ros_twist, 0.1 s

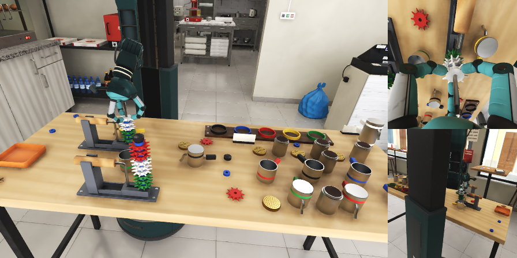R 369 137 130, 0 0 -100, -99 13 0, 34, tips 0 -20 135, 24 14 136, -24 14 136. Base. Camera 967 594 521, -82 -27 -51, -33 94 3

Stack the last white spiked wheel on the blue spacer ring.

twist: {linear: {x: 0.000, y: 0.000, z: 0.000}, angular: {x: 0.00, y: 0.00, z: 0.00}}
gripper: {position: 0.019}
thumb: {thumb_x: 0.000, thumb_y: 0.000, thumb_z: 0.000}
index: {index_x: 0.000, index_y: 0.000, index_z: 0.000}
middle: {middle_x: 0.000, middle_y: 0.000, middle_z: 0.000}
cmd_vel: {linear: {x: 0.000, y: 0.000}, angular: {z: 0.00}}
